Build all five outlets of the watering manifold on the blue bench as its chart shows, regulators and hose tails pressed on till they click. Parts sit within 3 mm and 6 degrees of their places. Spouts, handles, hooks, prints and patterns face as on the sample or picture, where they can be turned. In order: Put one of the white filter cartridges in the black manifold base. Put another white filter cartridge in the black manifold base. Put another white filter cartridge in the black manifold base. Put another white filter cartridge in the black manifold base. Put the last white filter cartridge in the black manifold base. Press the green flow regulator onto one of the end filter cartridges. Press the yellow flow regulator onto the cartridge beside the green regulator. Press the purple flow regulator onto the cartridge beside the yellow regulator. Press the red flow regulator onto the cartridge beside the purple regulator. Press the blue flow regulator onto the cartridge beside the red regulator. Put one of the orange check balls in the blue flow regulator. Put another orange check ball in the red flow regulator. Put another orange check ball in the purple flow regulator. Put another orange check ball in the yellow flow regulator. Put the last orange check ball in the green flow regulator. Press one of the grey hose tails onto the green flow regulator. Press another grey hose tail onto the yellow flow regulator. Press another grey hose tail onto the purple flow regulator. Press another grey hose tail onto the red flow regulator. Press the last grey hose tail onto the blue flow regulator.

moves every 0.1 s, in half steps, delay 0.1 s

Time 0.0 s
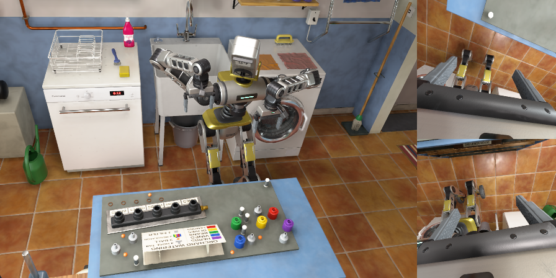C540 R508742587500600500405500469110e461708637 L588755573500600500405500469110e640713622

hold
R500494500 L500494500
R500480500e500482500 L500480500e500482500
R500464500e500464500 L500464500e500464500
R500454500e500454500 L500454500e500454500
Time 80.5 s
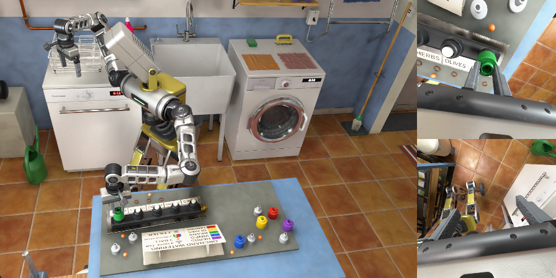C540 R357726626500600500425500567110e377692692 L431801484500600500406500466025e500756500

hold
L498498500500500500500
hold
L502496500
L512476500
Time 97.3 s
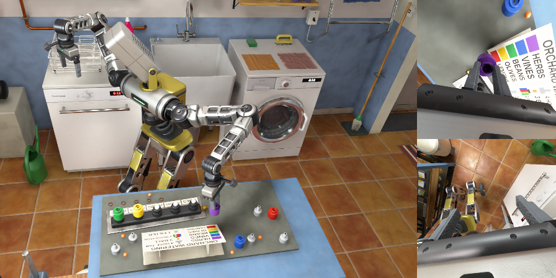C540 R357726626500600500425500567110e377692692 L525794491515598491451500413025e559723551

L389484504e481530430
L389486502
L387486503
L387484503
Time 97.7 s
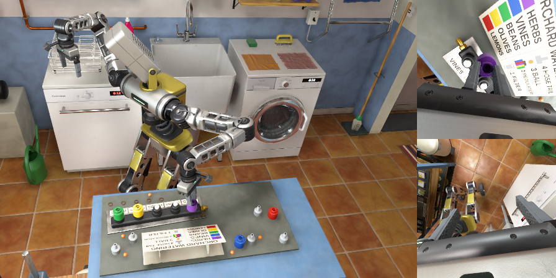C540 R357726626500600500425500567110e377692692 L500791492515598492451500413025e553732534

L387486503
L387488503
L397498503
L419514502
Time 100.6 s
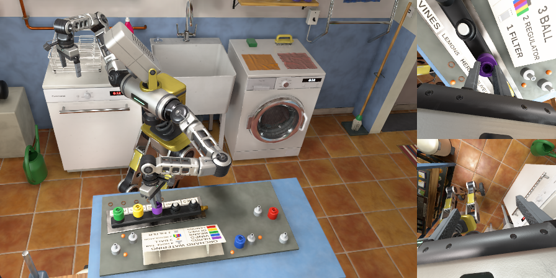C540 R357726626500600500425500567110e377692692 L470800494515599492451500413025e532754512

hold
hold
hold
L502496502
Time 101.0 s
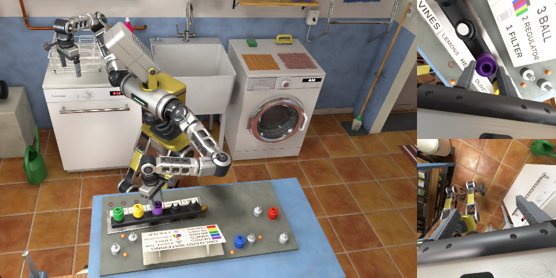C540 R357726626500600500425500567110e377692692 L470800493515599492451500413041e532754512

L516480502
L535466503
L568476506500500502500
L594494508503500504500
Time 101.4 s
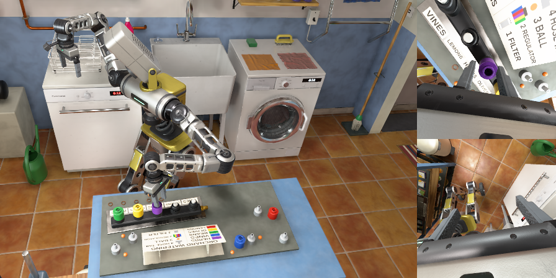C540 R357726626500600500425500567110e377692692 L478795494514599492451500413041e539747517

L609504510503500504500e585406593
L609506510503500504500
L609506510503500504500
L611508510503500504500
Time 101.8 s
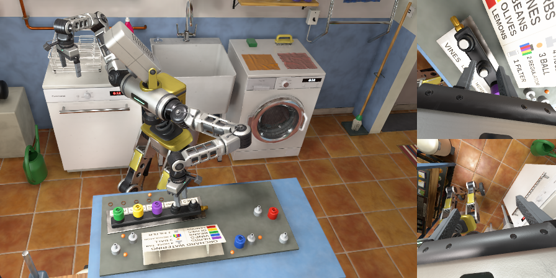C540 R357726626500600500425500567110e377692692 L501796496512599494451500413041e555728537

L610506508503500504500
L610506508503500504500
L609506510503500504500e515478577
L609506510
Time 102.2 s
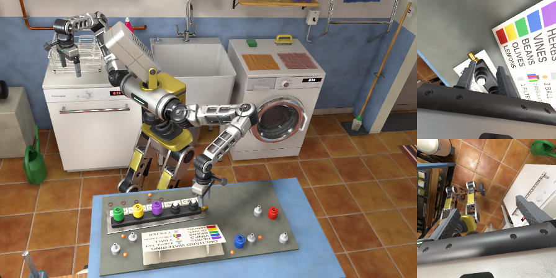C540 R357726626500600500425500567110e377692692 L525798498508600495451500413041e559719556

L609508510502500502500
L608508508503500504500
L608506508
L609506510502500502500e507512533
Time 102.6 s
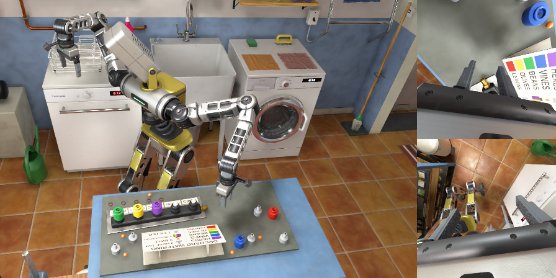C540 R357726626500600500425500567110e377692692 L549800500506600497451500413041e561718567

L609506510503500504500
L609508510503500504500
L609506510502500502500
L608506508502500502500
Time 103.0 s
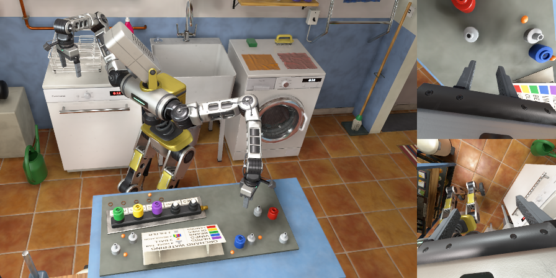C540 R357726626500600500425500567110e377692692 L573801502503600498451500413041e562722570

L608510508503502504500
L602516509
L582526506500500502500
L559532503
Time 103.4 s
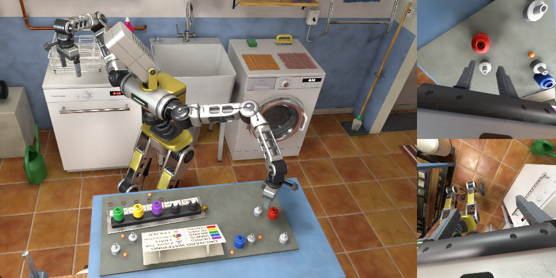C540 R357726626500600500425500567110e377692692 L594805504500600500451499413041e564729566

L531522502
L510508501
hold
hold
L500520500502500500500
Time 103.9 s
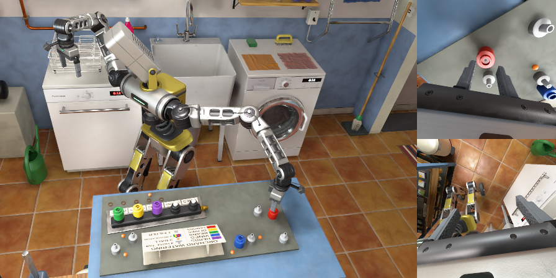C540 R357726626500600500425500567110e377692692 L598808504500600500451500413041e564731564

L502536502
L502536500
L502524500e502520500
L500512500e501512504
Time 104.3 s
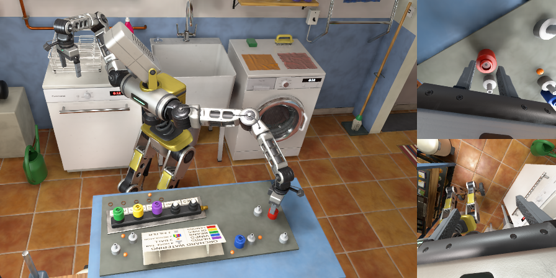C540 R357726626500600500425500567110e377692692 L598814504500600500451500413041e564735563

hold
hold
hold
L500500500500500500460
hold
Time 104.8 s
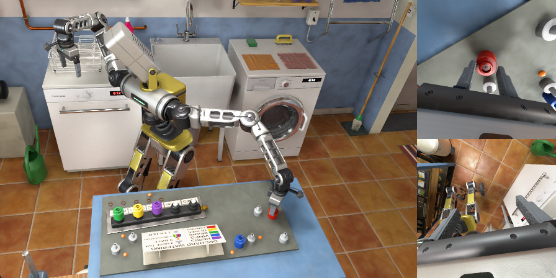C540 R357726626500600500425500567110e377692692 L598815504500600500451500413041e565735563

hold
hold
L498484498
L496456499
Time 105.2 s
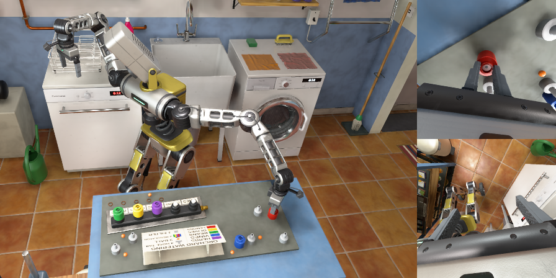C540 R357726626500600500425500567110e377692692 L598814504500600500451500413025e564735563

L478434499
L447426500
L423434497
L406452496
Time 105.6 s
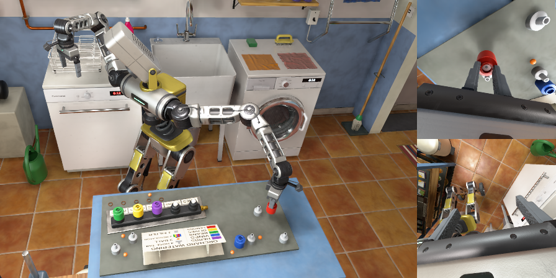C540 R357726626500600500425500567110e377692692 L591801504501600500451500413025e563725568

L396468493
L392476494e494478513
L392484494
L390488494
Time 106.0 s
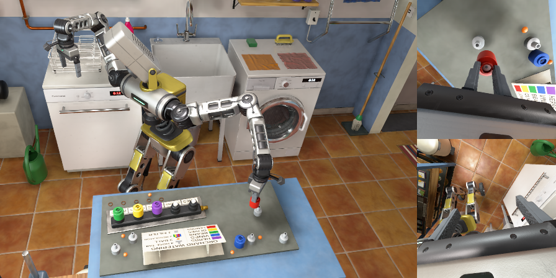C540 R357726626500600500425500567110e377692692 L568793503501600500451501413025e561718572

L390490494
L390492494
L390492494
L390492494
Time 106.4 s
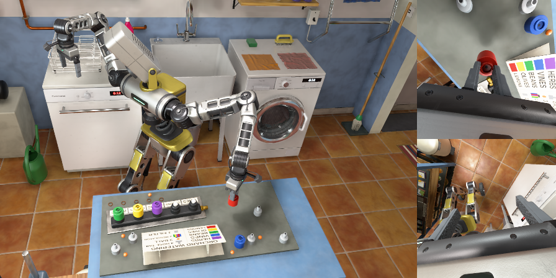C540 R357726626500600500425500567110e377692692 L544791502501600500451501413025e560715567

L392490494
L392492494
L390492494e495518440
L390492492e492524430
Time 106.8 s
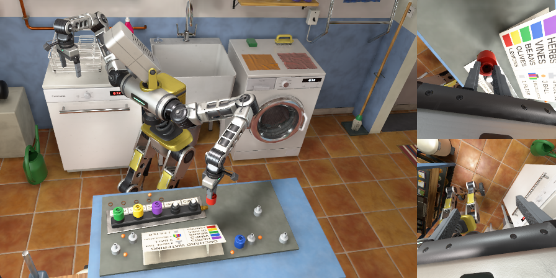C540 R357726626500600500425500567110e377692692 L520789500501600500451501413025e558716556

L392492494
L392494494
L404506494
L424522495
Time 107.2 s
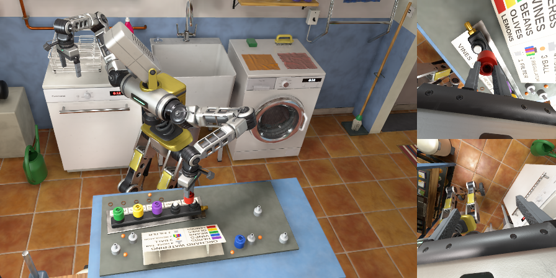C540 R357726626500600500425500567110e377692692 L497788499501600500451501413025e554723538

L453524499
L480512499
hold
hold
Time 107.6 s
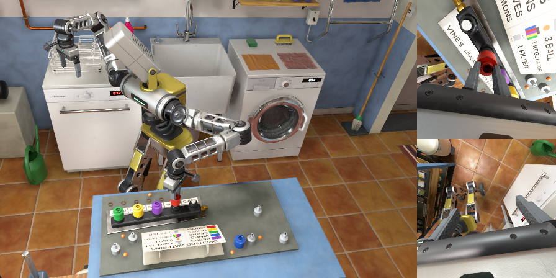C540 R357726626500600500425500567110e377692692 L488792499500600500451500413025e551728532

hold
L502508500
L502516500
L502520500
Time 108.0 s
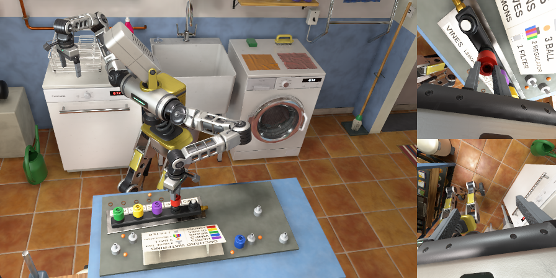C540 R357726626500600500425500567110e377692692 L489793499500600500451500413025e551728532

L500520500
L500520500
L500520502
L500520500
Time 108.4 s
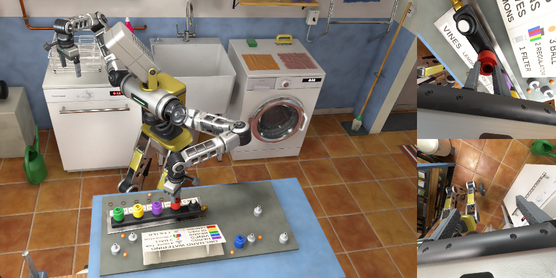C540 R357726626500600500425500567110e377692692 L489798499500600500451501413025e551728532

L500522500
L500522500
L500522500
L500532500
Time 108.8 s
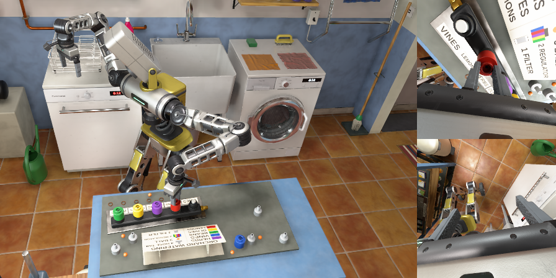C540 R357726626500600500425500567110e377692692 L489801499500600500451500413025e551729531

L500538500
L500540500
L500538498
L500520500
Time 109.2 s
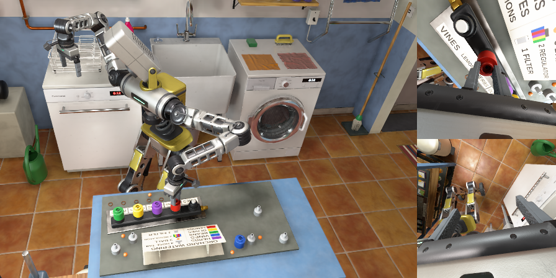C540 R357726627500600500425500567110e377692692 L489801499500600500451500413025e551729531

L500502500
L500498500
hold
hold
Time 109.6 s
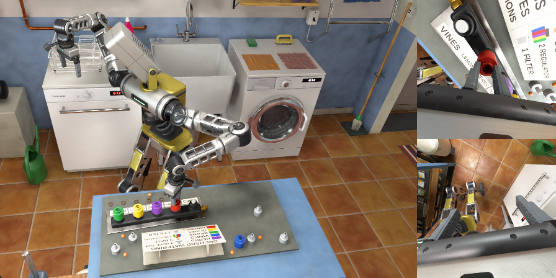C540 R357726626500600500425500567110e377693692 L489801499500600500451500413025e551729531

hold
L500498500500500500517
hold
hold
hold
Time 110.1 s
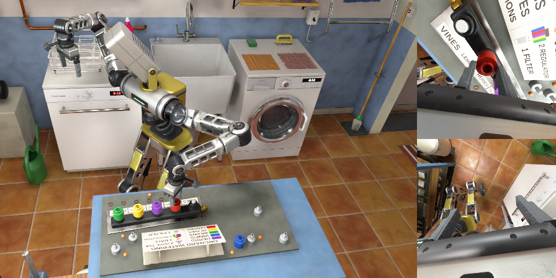C540 R357726626500600500425500567110e377692692 L489801499500600500451500413042e551728531

L502498498
L513482492500504500500
L530468485500506500500
L557478473500512500500
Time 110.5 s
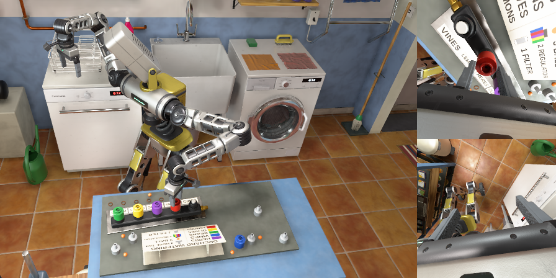C540 R357726626500600500425500567110e377692692 L491798498500600500449500414042e552726534

L579496462500518500500e516474540
L593506456500520500500e513482534
L594510456500520500500
L594512456500520500500
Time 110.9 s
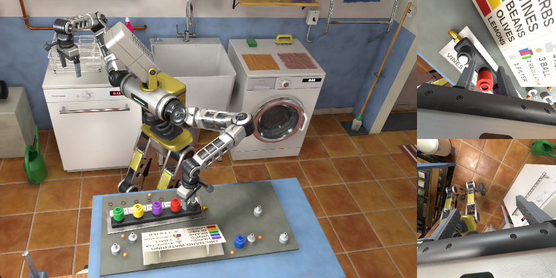C540 R357726626500600500425500567110e377692692 L508797489500600500439500421042e555721541

L594512454500520500500
L594510454500520500500
L593510456500520498500
L593512456500520498500
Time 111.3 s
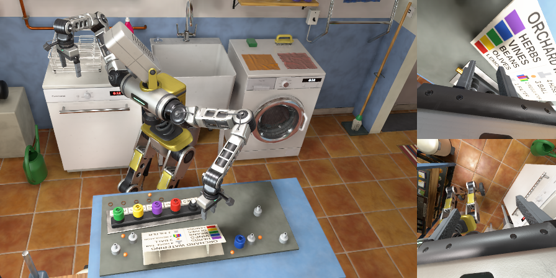C540 R357726626500600500425500567110e377692692 L528799479499600501428500430042e555722542

L593512456500520500500
L593514456498522500500
L589518458498520498500
L570528465500518498500
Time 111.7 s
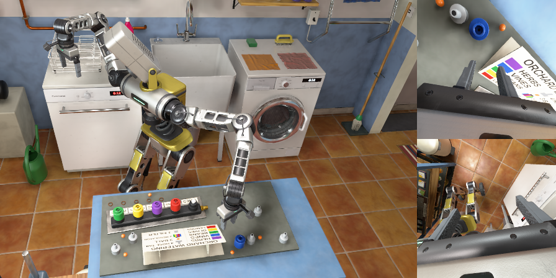C540 R357726626500600500425500567110e377692692 L549802470499600500418499442042e554727537

L547534475500514498500
L523524489
L508508497
hold
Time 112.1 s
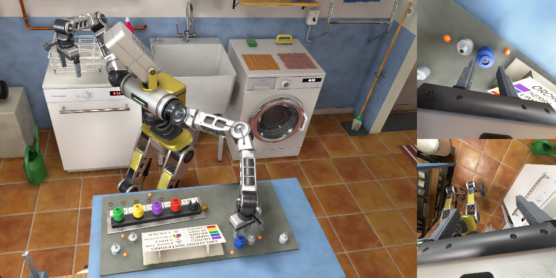C540 R357726626500600500425500567110e377692692 L557808465500600500414500449042e553730534

hold
L498502500500502500500
L500500500
L500510500500500500500
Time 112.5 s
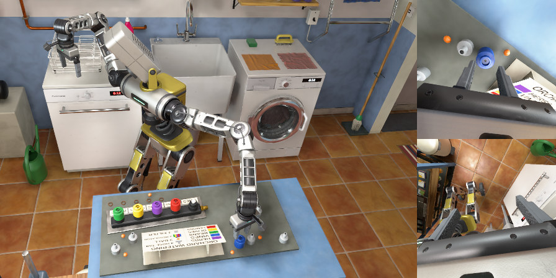C540 R357726626500600500425500567110e377692692 L557808465500600500414500449042e553730534

L502528500
L502536502
L500530502
L500518502
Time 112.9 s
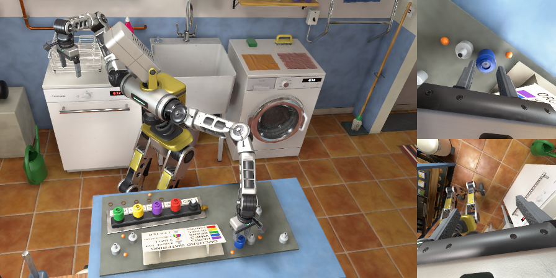C540 R357726626500600500425500567110e377692692 L558813465500600500414500449042e552732532

L500508500
hold
hold
hold
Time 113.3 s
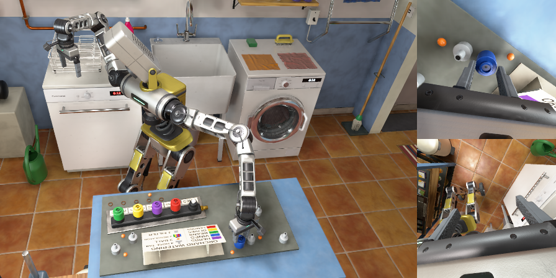C540 R357726626500600500425500567110e377692692 L558815465500600500414500449042e552732532

L500500500500500500460
L500500500500500500460
L500500500500500500463
hold
L498484500
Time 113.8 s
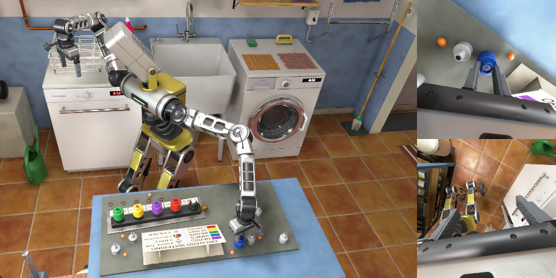C540 R357726626500600500425500567110e377692692 L558815465500600500414500449025e552732532

L494456503
L478438517e515476530
L453438537
L431446553
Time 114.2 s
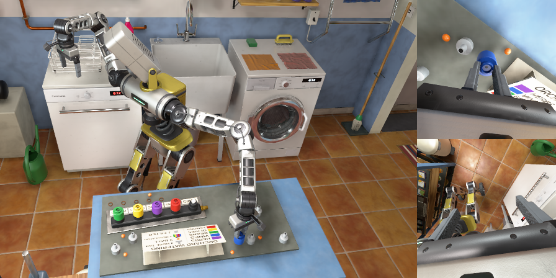C540 R357726626500600500425500567110e377692692 L554805468500600500414500449025e555727538

L420458560
L416468563
L416472563
L417472565
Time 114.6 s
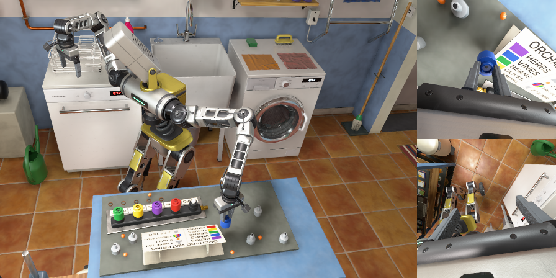C540 R357726626500600500425500567110e377692692 L537796481501600500414500449025e557718548

L415472565
L414474563e501486522
L414478563e502492516
L424490558
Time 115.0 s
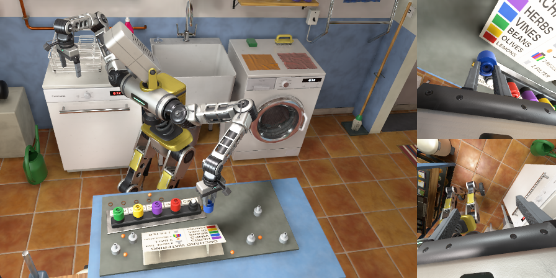C540 R357726626500600500425500567110e377692692 L519790495501600499414500449025e557714553

L440508545
L460516528
L482510513
hold
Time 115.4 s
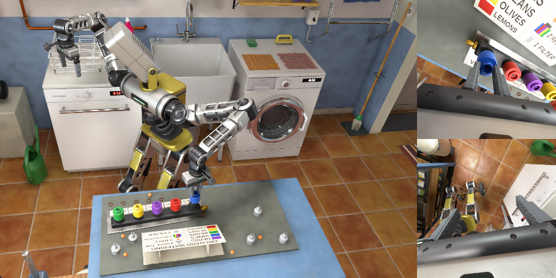C540 R357726626500600500425500567110e377692692 L508792504501600500414500449025e556714552

hold
hold
L500508500
L502516500
